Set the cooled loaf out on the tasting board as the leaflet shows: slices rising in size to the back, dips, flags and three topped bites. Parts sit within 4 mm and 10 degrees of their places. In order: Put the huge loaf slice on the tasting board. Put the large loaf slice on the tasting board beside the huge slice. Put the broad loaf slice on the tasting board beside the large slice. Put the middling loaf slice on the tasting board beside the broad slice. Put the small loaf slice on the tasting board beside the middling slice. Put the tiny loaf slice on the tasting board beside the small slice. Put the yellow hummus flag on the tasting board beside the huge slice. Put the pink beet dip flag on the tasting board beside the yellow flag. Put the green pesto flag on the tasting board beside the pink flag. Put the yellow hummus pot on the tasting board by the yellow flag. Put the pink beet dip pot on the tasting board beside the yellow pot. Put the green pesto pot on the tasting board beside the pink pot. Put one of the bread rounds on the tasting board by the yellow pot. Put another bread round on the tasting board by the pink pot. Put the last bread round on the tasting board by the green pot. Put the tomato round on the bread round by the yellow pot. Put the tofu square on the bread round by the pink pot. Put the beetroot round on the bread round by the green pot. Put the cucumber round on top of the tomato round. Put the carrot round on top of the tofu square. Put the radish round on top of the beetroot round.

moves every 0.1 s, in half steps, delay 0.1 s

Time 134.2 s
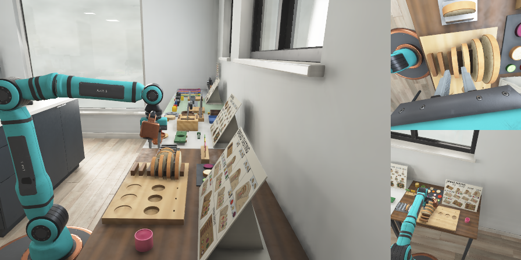C516 R457595520500600500599500517026

R505490546502450500500
R506492545502450501500
R507494545502450501500
R507496544501450498500
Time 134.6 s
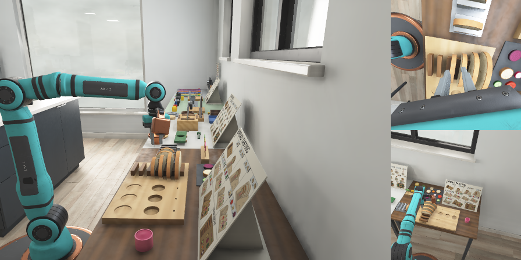C516 R458594527499600500590501544026

R505496546501450498500
R505496545501450498500
R506498546500450500500
R508500546500452500500
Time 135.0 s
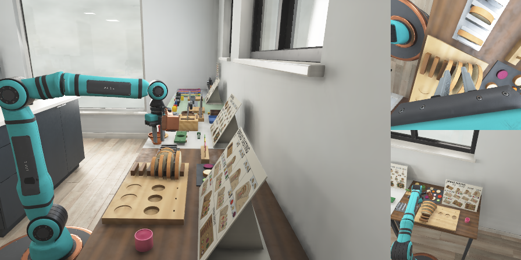C516 R459593534500600500574500567026

R508502547500452500500
R508502544501452499500
R505502545502450499500
R506506544502450499500
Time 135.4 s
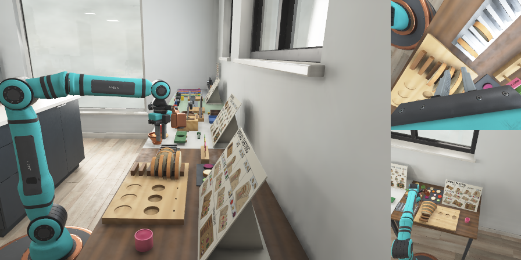C516 R461594541500600500553500584026

R505510544500450500500
R506514544501450502500
R505518539501450502500
R506522536502450499500
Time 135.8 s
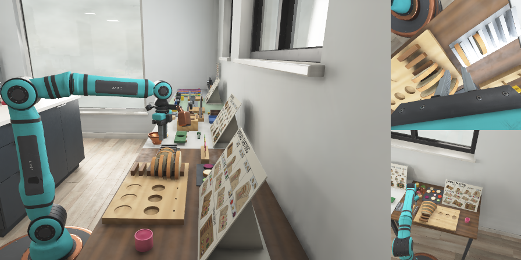C516 R462596549500600500528500596026

R503530530502456500500
R502538524502464500500
R502536516500476500500
R498524508500486500500
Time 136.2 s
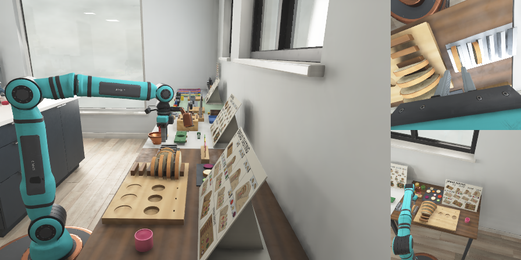C516 R463601553500600500504500600026

R498510504
hold
hold
hold
